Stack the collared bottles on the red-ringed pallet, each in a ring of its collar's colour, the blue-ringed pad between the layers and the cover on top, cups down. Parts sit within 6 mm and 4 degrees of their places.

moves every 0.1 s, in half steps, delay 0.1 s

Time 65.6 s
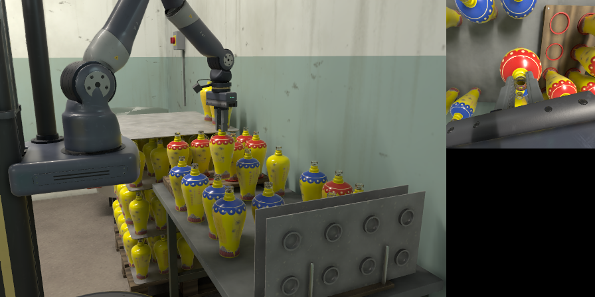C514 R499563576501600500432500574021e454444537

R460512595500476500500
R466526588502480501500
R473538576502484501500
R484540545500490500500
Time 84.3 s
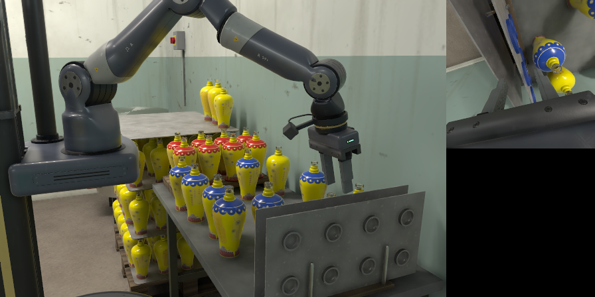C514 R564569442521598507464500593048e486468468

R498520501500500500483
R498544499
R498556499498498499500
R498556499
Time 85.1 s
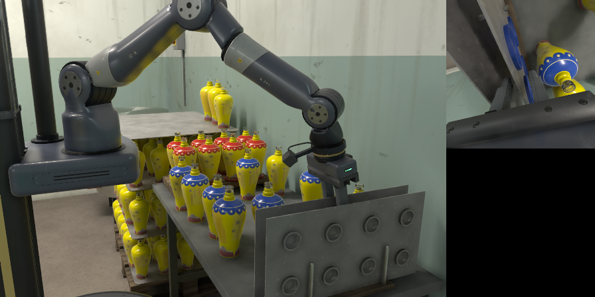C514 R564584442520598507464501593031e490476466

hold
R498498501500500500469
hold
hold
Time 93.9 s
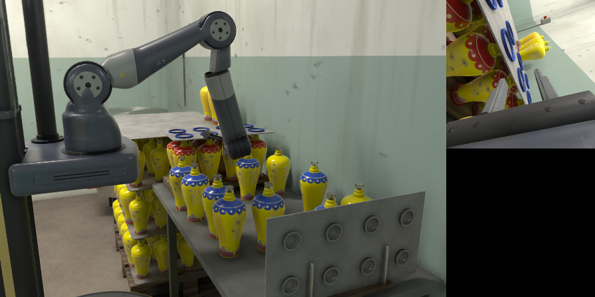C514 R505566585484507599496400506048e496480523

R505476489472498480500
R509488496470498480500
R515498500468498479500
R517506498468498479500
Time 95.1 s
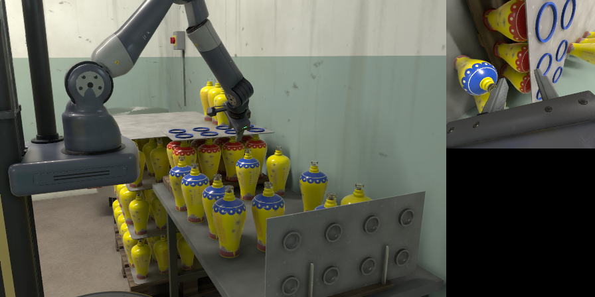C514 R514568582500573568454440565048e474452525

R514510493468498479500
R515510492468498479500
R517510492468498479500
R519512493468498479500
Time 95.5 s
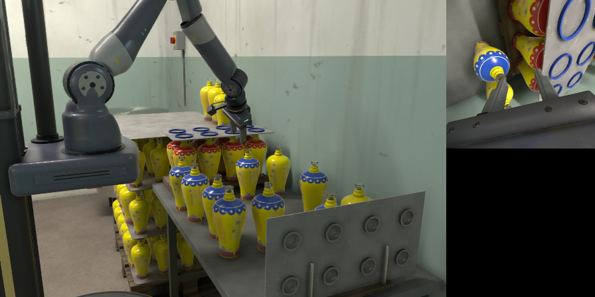C514 R518571581512587549446465576048e469450529

R519512491468498479500
R523514492468498479500
R527516493470498480500
R524518494476500483500
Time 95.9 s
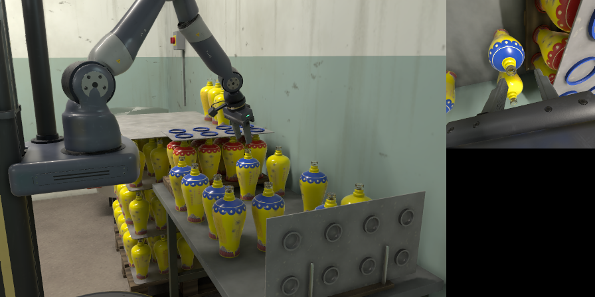C514 R523574580525593528441491580048e467451535

R518518495486500490500
R511514497493500494500
hold
hold
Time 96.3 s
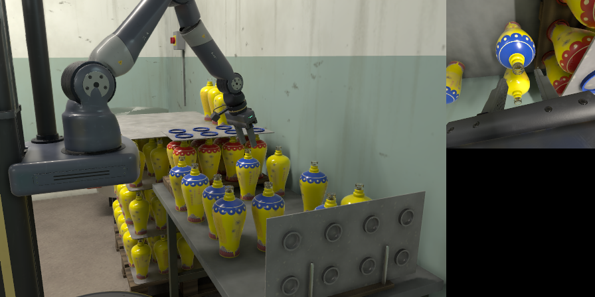C514 R526577580530593522441500581048e468454538

hold
R499518496
R499536496
R499538496
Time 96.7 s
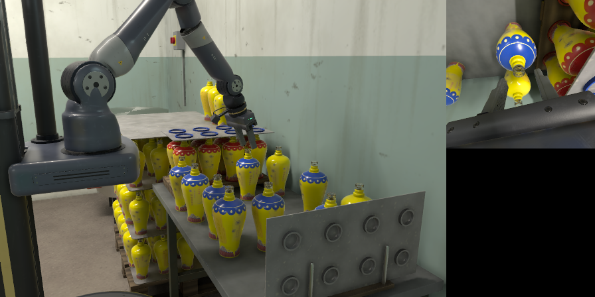C514 R526581579530593522441500581048e470456539

R499528498
R499516498
hold
hold
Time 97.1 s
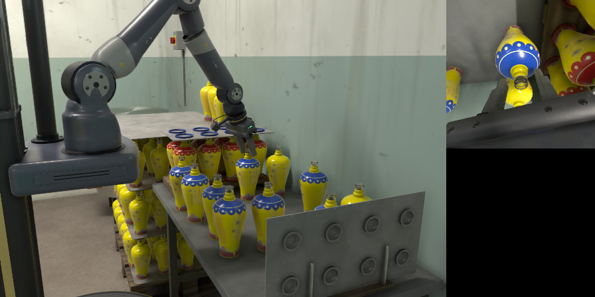C514 R526585579530593522441500581048e472459541

hold
R501498498500500500460
R501498498500500500460
R499500498500500500460
R499500498500500500467
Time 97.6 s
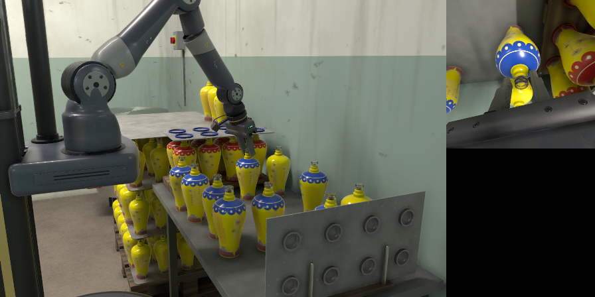C514 R526585579530593521441500581024e472459541

R498498499
hold
R498490499
R499478498
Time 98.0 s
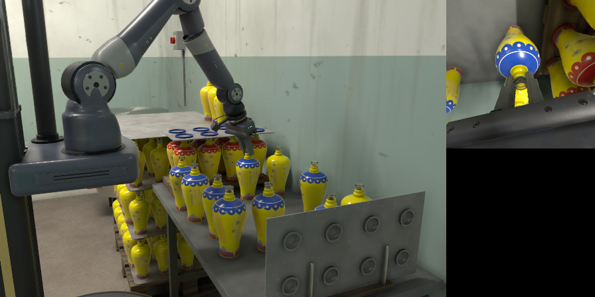C514 R526585579529593521441500581020e472458541

R499454498
R501426498
R500406500
R498396499
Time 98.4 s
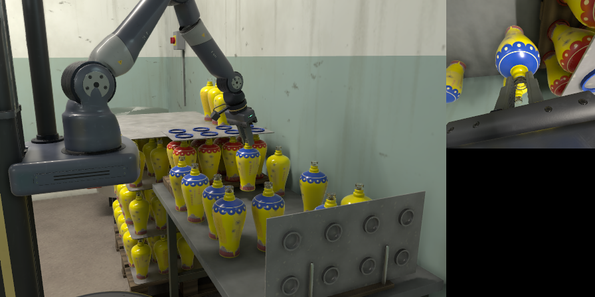C514 R526571579529593521441500581020e465450536

R498392499
R501394498
R500394500
R499394502
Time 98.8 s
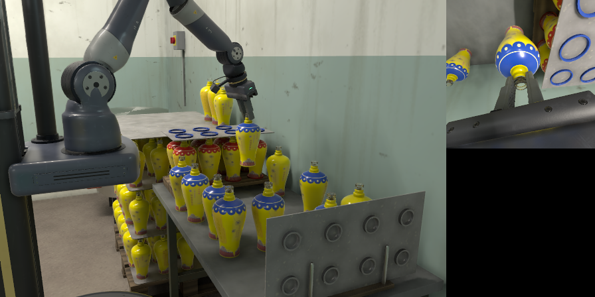C514 R526548579529593521441500581020e455440528

R498396514501498498500
R500402529500494500500
R500410548500492500500
R500426568502490499500
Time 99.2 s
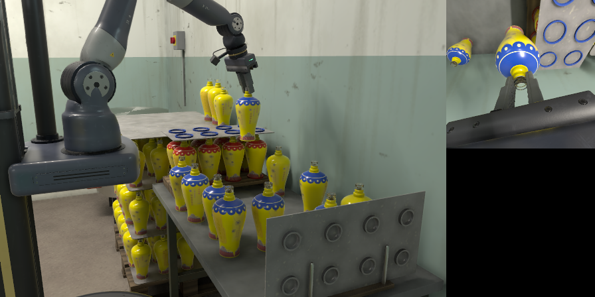C514 R526527586528593522438501579020e448436525

R500448585502486499500
R501468596500486500500
R501484602500486500500
R500496601502486499500
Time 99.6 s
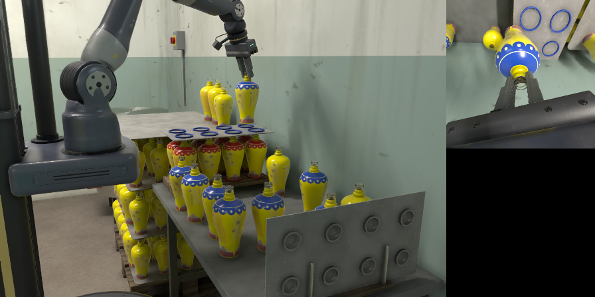C514 R526519606526593524431501572020e452442535

R499502603502486499500
R500504601502488499500
R501508598502488499500
R500514591500490500500
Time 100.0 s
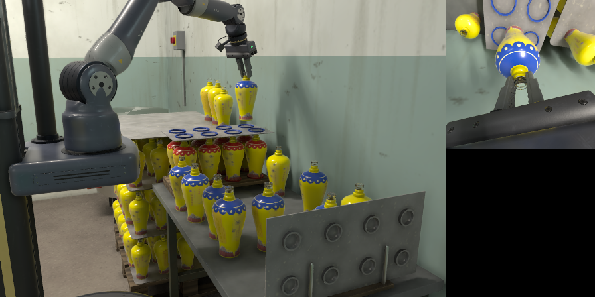C514 R527521629524593527424500565020e458453549

R499518572500492500500
R499518541502496499500
R500508516502498499500
R499502504
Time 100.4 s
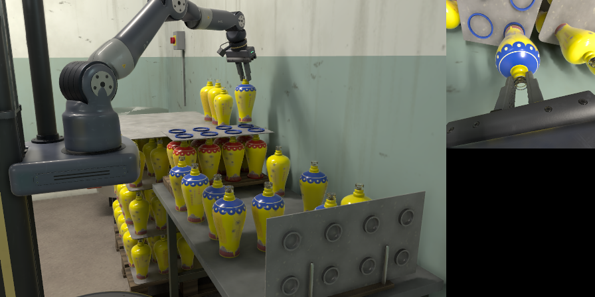C514 R527525640523593528421500562020e461463557

hold
hold
R501496496
R501502496
R503510497
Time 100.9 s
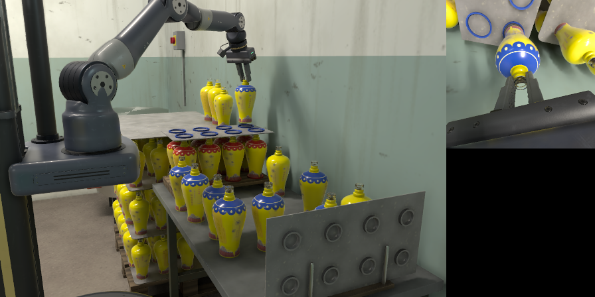C514 R527526640523593528421500562020e461463557

R502516499
R501516498
R499510498
hold
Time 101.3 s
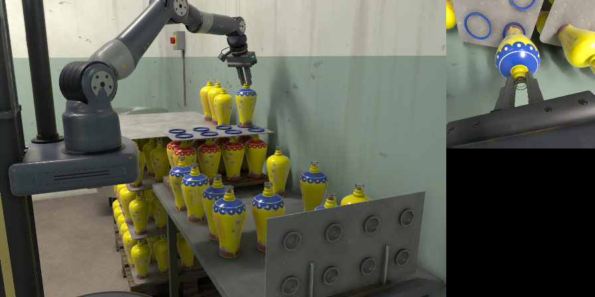C514 R527530641523593528421500562020e461464558

hold
hold
R499498498500500500528
hold
hold
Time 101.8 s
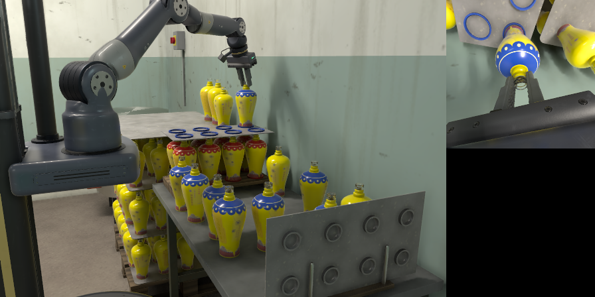C514 R527530641523593528421501562030e462465558

hold
hold
hold
R497490495
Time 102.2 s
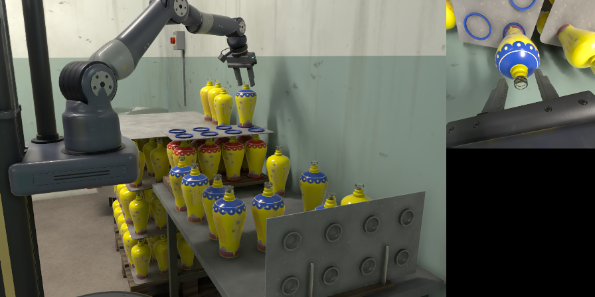C514 R527530641523593528421501562048e462465558

R496478493
R485472477
R469476452
R455490430498502501500
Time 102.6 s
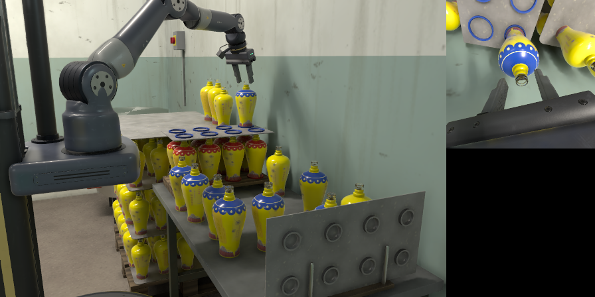C514 R524525636523593528421501562048e458457553

R447514419495502503500
R446536417495500505500
R444546415494500507500
R446548417492502508500
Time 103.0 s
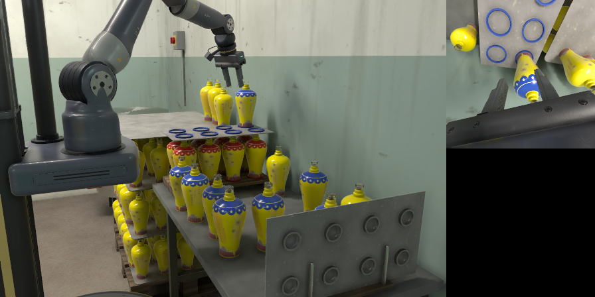C514 R512532619520595525422500562048e451445543

R444550416487502509500
R445548419487502509500
R445548419487502511500
R446550417487502511500
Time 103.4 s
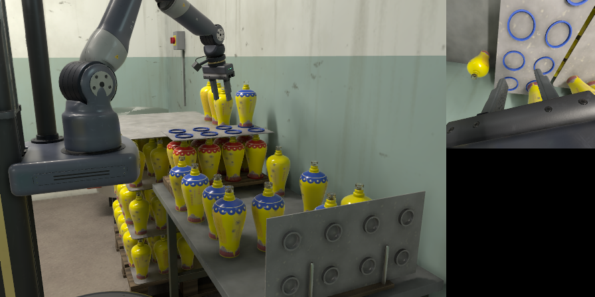C514 R500543601514598516423500564048e446440537

R446550417487502511500
R446548415487502511500
R446548417489504509500
R445548419492504508500
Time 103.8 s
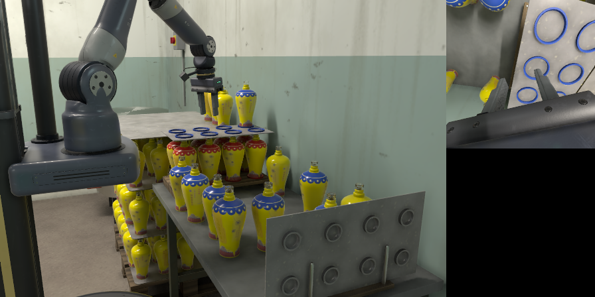C514 R488554584507600507424500565048e444437533

R445550419492502506500
R447550419493502504500
R449550422495504505500
R452554425497504503500
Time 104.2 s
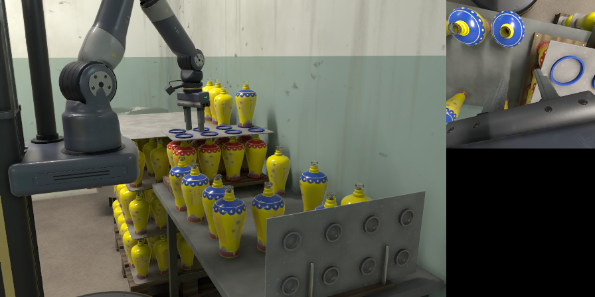C514 R476566566503600502426500567048e443436530

R458554435498504501500
R468548450
R479536470500502500500
R490524485
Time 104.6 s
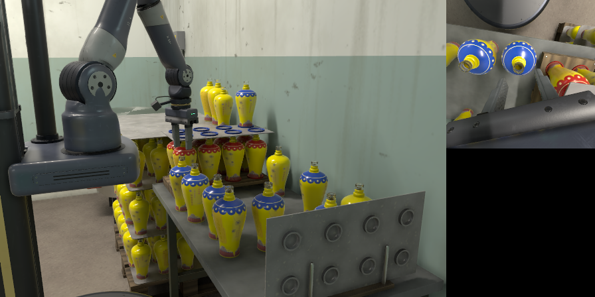C514 R469576556502600502427501568048e447438533

hold
hold
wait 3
R502500499
hold
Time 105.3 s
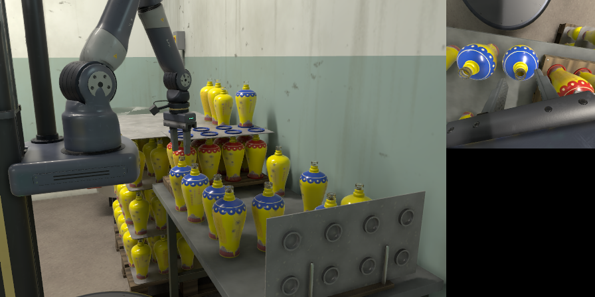C514 R469577555502600501427501568048e448439534

hold
hold
R500520500
R500538500
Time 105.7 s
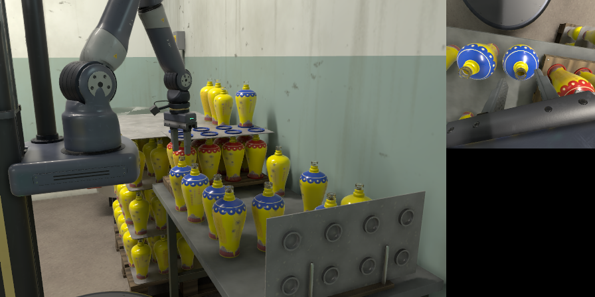C514 R469579555502600501427501569048e449440535

R500538500
R501528498
R499516498
hold
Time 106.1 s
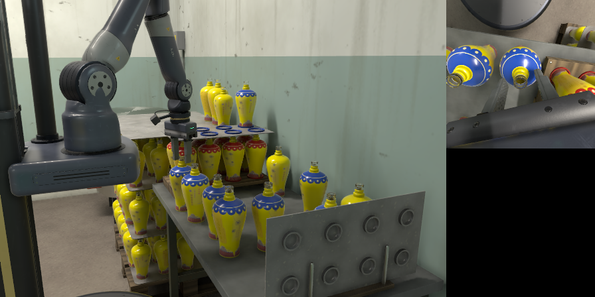C514 R469586556502600501427500568048e454445540

hold
hold
R501498498500500500460
R501498498500500500460
R501500498500500500460
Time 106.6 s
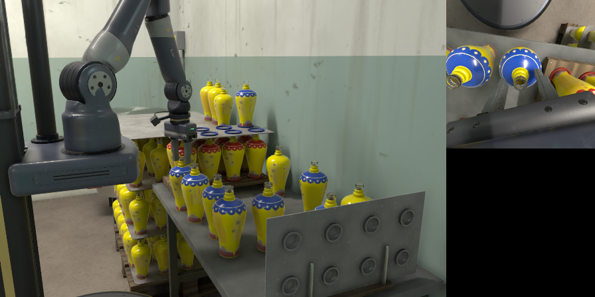C514 R469586556502600501427501568040e453445540

R499500498500500500464
hold
hold
R500496500
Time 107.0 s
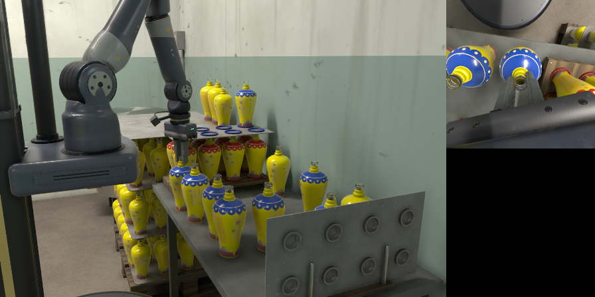C514 R469586555502600501427501568021e454445540

R500484500
R501466498
R501436498
R501408498
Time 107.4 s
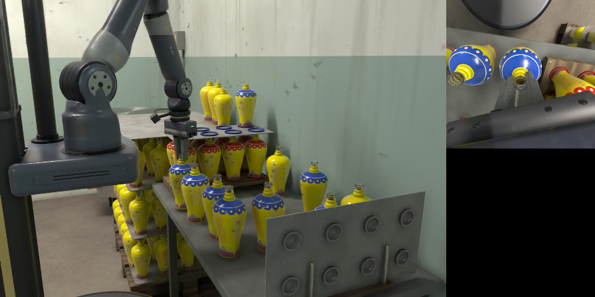C514 R469581555502600501427501568020e449440534

R500394500
R499390502
R501390504
R506390510
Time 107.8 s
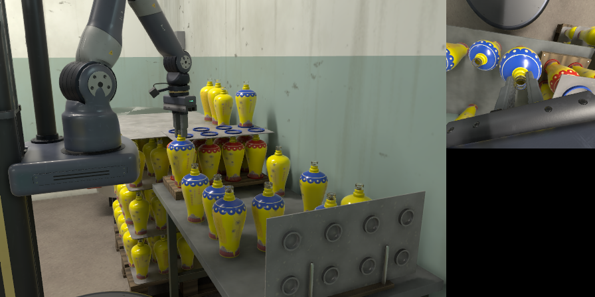C514 R469558556502600501427501569020e432429517

R509392519500498500500
R513396528500496500500
R518400540502494501500
R525408554502494501500
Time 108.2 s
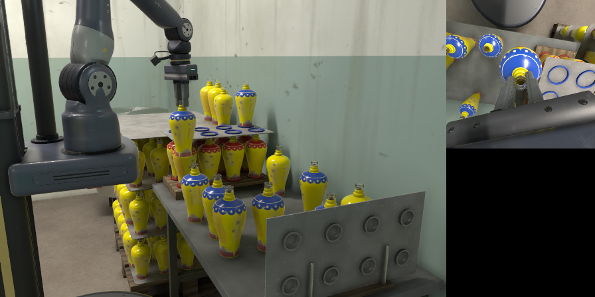C514 R471534561502600501426501567020e424427508

R531424569500494500500
R536442580500492500500
R541458592501492498500
R543474594501494498500
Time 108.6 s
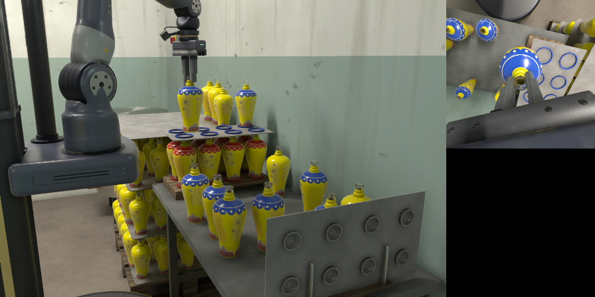C514 R479519577502600501422501563020e429429517

R544490597502494501500
R546500599502494501500
R546506599502494499500
R544510597502494499500
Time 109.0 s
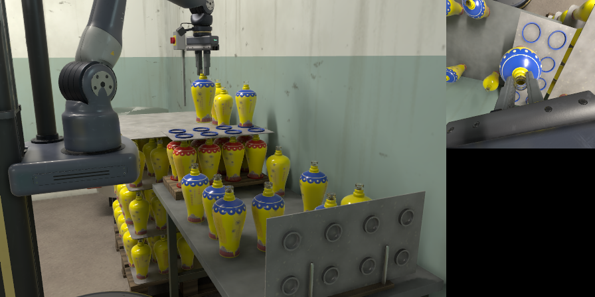C514 R488518598501600501420501559020e441437534

R546512599
R544514599500496500500
R541518592501496498500
R540520583502496499500
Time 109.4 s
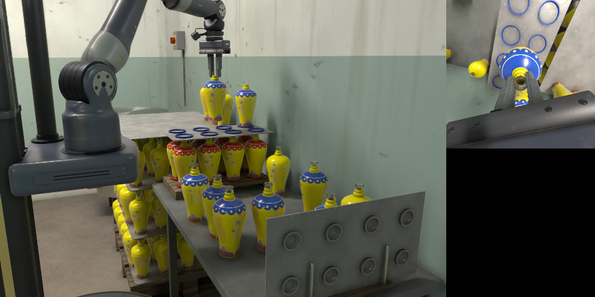C514 R498521620501600500418501557020e451452552

R528518557
R514516533
R505508512
hold
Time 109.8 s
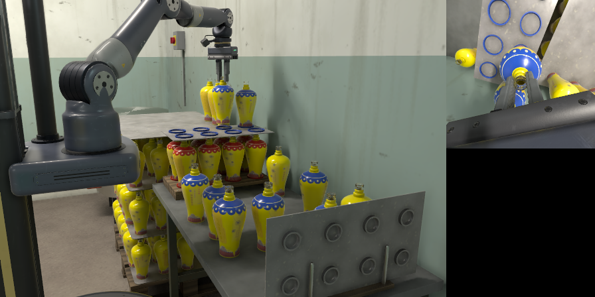C514 R504526631502600501417501556020e456462560

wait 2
R499496498
hold
R497496497
R497494497
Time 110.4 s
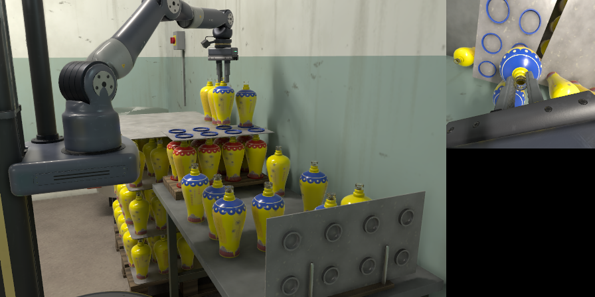C514 R504526631502600502417501556020e456462560

hold
hold
hold
R501508496
R501518496
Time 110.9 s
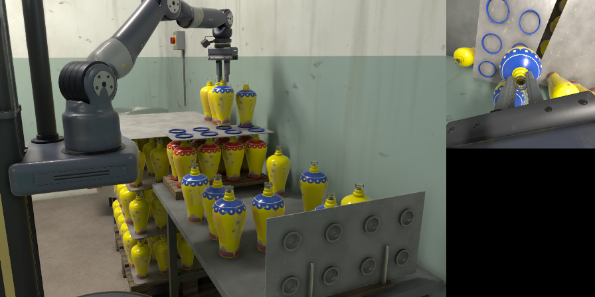C514 R504527631502600502417501556020e456462560

R501520496
R499514498
R499506498
R499500498
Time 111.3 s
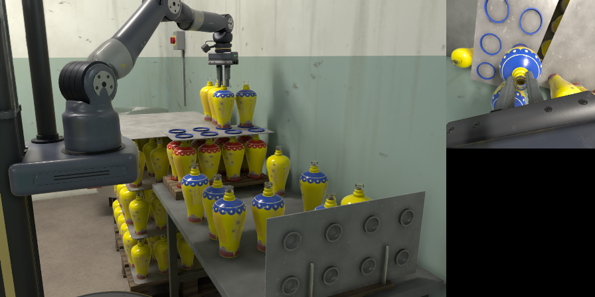C514 R504530631502600502417501556020e456463560

hold
hold
R499498498500500500528
hold
hold
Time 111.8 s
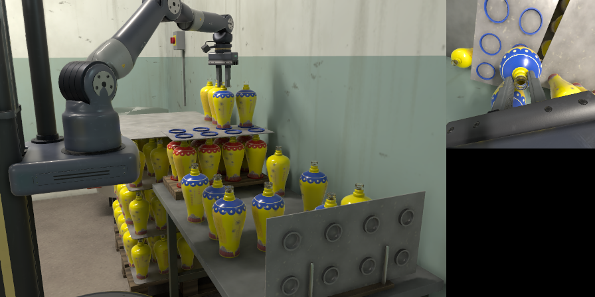C514 R504530631502600502417501556035e456463560

hold
hold
hold
R497492495
R496478493
